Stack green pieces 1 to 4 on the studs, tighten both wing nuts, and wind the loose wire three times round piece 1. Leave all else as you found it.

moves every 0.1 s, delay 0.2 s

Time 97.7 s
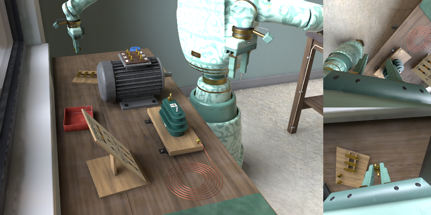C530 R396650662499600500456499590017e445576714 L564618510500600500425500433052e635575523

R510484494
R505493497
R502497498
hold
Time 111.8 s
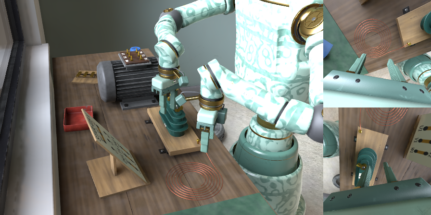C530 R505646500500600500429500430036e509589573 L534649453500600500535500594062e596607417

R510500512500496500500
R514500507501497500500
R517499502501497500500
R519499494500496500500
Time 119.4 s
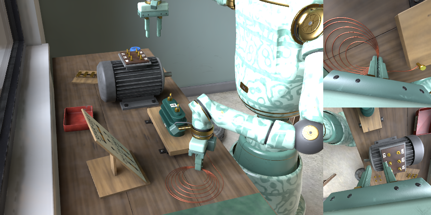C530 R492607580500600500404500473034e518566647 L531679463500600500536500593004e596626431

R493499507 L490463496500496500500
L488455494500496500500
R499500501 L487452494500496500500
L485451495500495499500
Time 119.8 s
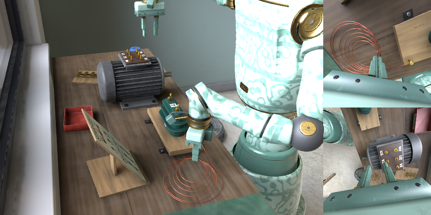C530 R489607582500600500404500473034e518566647 L526665461500600500531500595001e590619427

L484451497500495499500
L482452500500494500500
L480454504500493500500
L478455509500492500500e470469504
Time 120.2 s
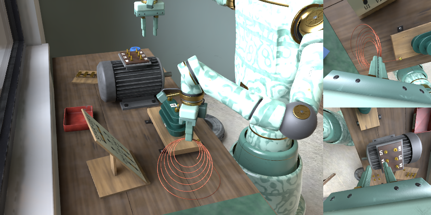C530 R489607582500600500404500473034e518566647 L519644460500600500523500597001e579606423

L476456513500492500500e469469508
L475458515500492500500
L474459516501491500500
L474460519501491500500
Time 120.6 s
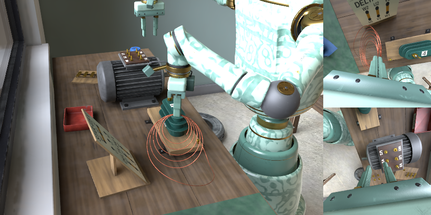C530 R489607582500600500404500473034e518566647 L509625465500600500511500599001e566592426

L474463524500490500500
L475472532500490501500
L477480539500489501500
L479489544500489500500
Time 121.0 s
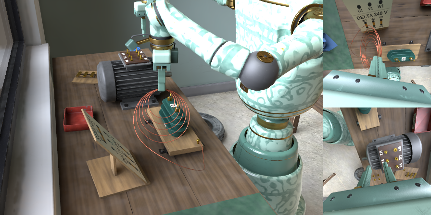C530 R489607582500600500404500473034e518566647 L497610475500600500496500600001e554578435

L481496547500490500500
L484500549500490501500e479498539
L487501550500489501500
L493503551501488501500
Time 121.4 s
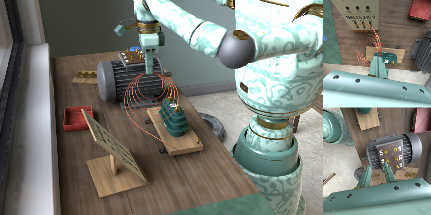C530 R489607582500600500404500473034e518566647 L489608495501600499481501598001e543572451

L500505551501488501500
L508507550500487501500
L514508548500487501500
L518510547501487500500
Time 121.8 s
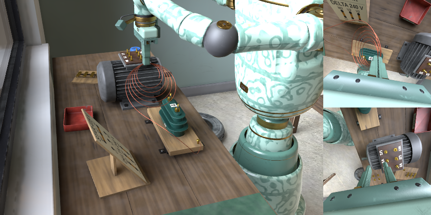C530 R489607582500600500404500473034e518566647 L489610517500600499463501593001e538571466

L520511546501486500500
L524514542500485500500
L530517537500485500500
L536521527501484500500
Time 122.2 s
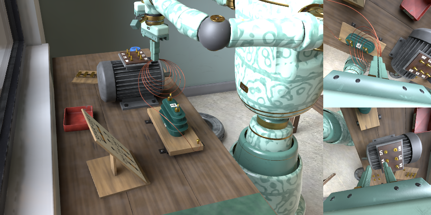C530 R489607582500600500404500473034e518566647 L497615536500600499444500583001e537571476

L540524518501484500500e501511496
L542527512501484499500e501513495
L543528509500485499500e501511495
L543526506500487499500e501510496
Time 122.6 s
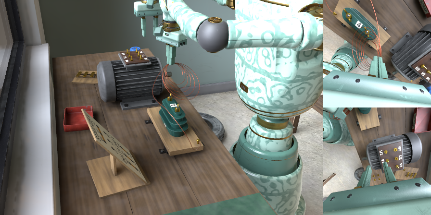C530 R489607582500600500404500473034e518566647 L514626546499600500426499567001e537574476

L543524503500490499500
L538519494500498499500
L531513484500507499500
L523506479500514499500
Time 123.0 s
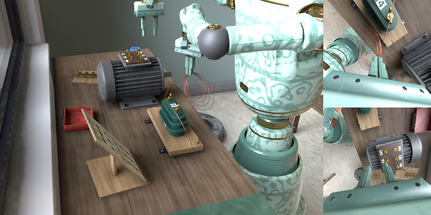C530 R489607582500600500404500473034e518566647 L531636546499600500418500558001e537578474

L516502476500517500500
L513500476500519500500
L513499476500519500500
L512499477500518500500
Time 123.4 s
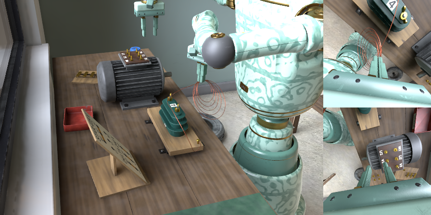C530 R489607582500600500404500473034e518566647 L539638536499600500434499575001e540581464

L511500479499516500500e508508481
L508500485499512499500
L506500491500507499500
L503500496500503500500
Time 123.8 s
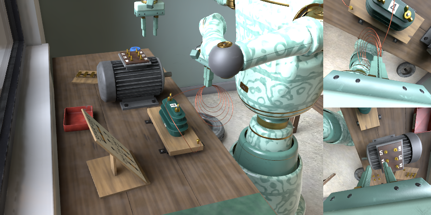C530 R489607582500600500404500473034e518566647 L543638528500600500453500588001e543584455

hold
hold
L500499500
hold
hold
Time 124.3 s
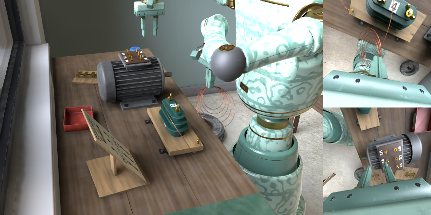C530 R489607582500600500404500473034e518566647 L544638527500600500456500590001e543584454

hold
R500500494499500499500
R499500485498500499500
R498501472497500499500e487506482
R498502460496501499500
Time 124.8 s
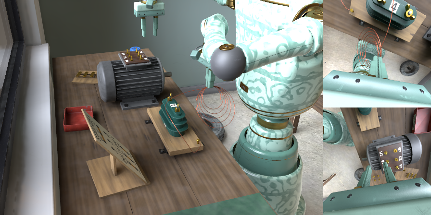C530 R489607579501600498404500473034e517566646 L544638527500600500456500590001e543584454

R497503451494501498500
R497502447493501498500
R497502446493501499500
R497502446493501499500
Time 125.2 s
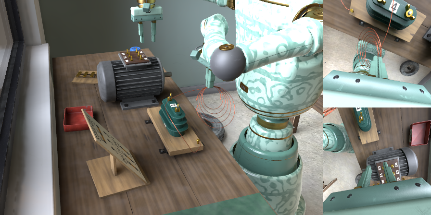C530 R487608560503600491404501474034e509569632 L544638527500600500456500590001e543584454

R498502446494501499500
R500504447495501499500
R504505450495501499500
R507506453
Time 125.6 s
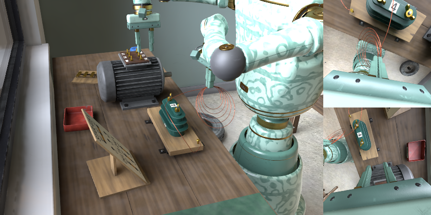C530 R486610537505598483403501475034e503571614 L544638527500600500456500590001e543584454

R510507455
R513508456
R514508457499500500500
R514508458
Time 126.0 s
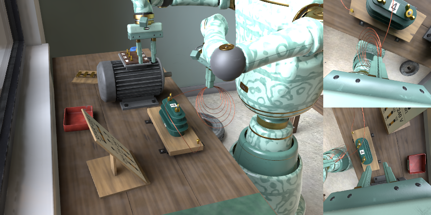C530 R490613517506598481403501475034e502572597 L544638527500600500456500590001e543584454

R514509458
R515509457
R514508457
R514508457
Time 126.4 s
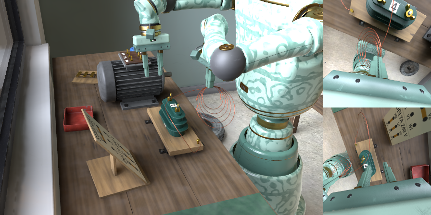C530 R496617499506598480403501475034e505574580 L544638527500600500456500590001e543584454

R514508457
R514509459
R512511465
R509514473
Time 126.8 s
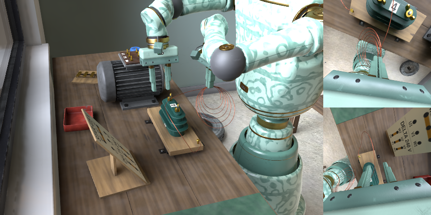C530 R502621481506598481403501475034e512575562 L544638527500600500456500590001e543584454

R505517484
R502520491
R501522495
R502521496
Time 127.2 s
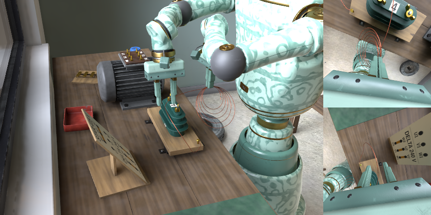C530 R504628472506598480403501475034e518578554 L544638527500600500456500590001e543584454

R501518498
R501514498
R501508499
hold
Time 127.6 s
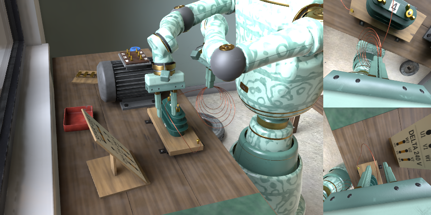C530 R505636471506598480403501475034e519583552 L544638527500600500456500590001e543584454

hold
R500499500500500500466
hold
hold
hold
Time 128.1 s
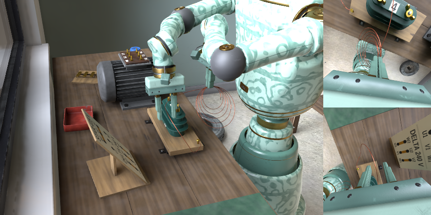C530 R504637471506598480403501475017e520583552 L544638527500600500456500590001e543584454

hold
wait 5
R497501506
R493502513
R486504522501500500500
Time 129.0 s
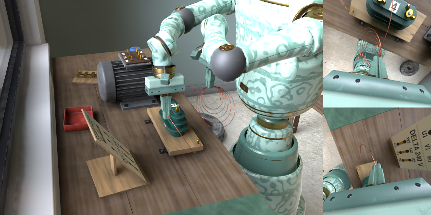C530 R504637471506598480403501475000e519583553 L544638527500600500456500590001e543584454

R481506529
R479507534501500501500 L497498503
R479507535502500501500 L492497507
R480509535 L485494514
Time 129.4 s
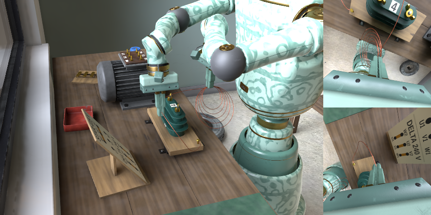C530 R498639481506598481403501475000e512586564 L544638527500600500456500590001e543584454

R481512535502500500500 L479492519
R483516534503499501500 L476491522
R485520533504499501500 L477492521
R488524531504499501500 L483493516
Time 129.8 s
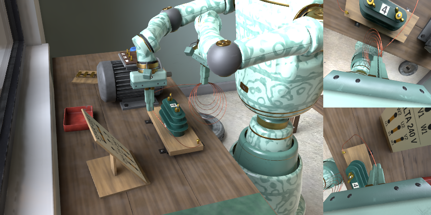C530 R489644496505598483403500476000e508589576 L537635533500600500456500590001e540582462

R491526530504499501500 L489495510
R493527530504499501500
R493528530504498501500 L499499501
R493526529503498502500
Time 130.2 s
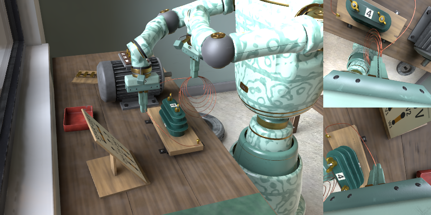C530 R484654509503599488403500474000e507595585 L530633539500600500456500590001e539580467

R494522527503497502500
R495520526503497501500
R494518525502497501500
R494517525502497501500
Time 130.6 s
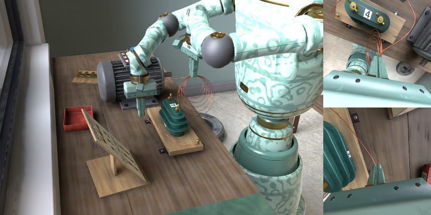C530 R482665521502600493405500470000e508600592 L530633539500600500456500590001e539580467

R494515526502496501500
R492512524502497501500 L500500501
R489509522
R488506520503500502500
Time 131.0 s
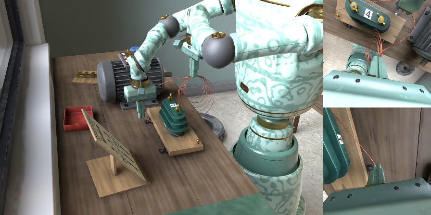C530 R482672528503600494407500464000e509603598 L530633539500600500456499590001e539580467

hold
R486502516
hold
hold
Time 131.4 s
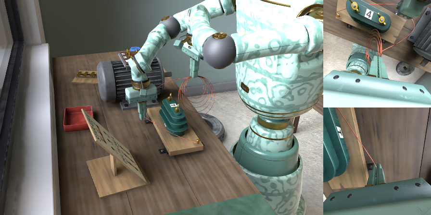C530 R483673530503600494407501463000e509604599 L531633539500600500456499590001e539580467

hold
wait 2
L497500504
L496501505
hold
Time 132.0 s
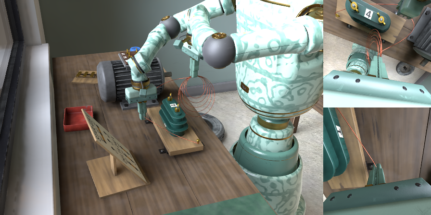C530 R483673530503600494407501463000e509604599 L530633539500600500456499590001e539580467

hold
hold
R487499517503504503500
R489496518503508503500
R491493520504512502500
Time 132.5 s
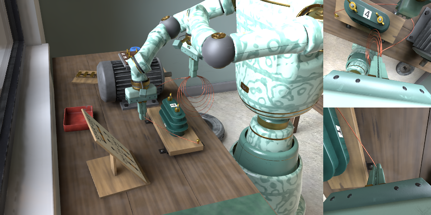C530 R483673530503600494407501463000e509604600 L530633540500600500456499590001e538581468

R494492523504516502500
R499494525504518502500e497490519
R503497526503518502500e498491520
R501498523503515501500
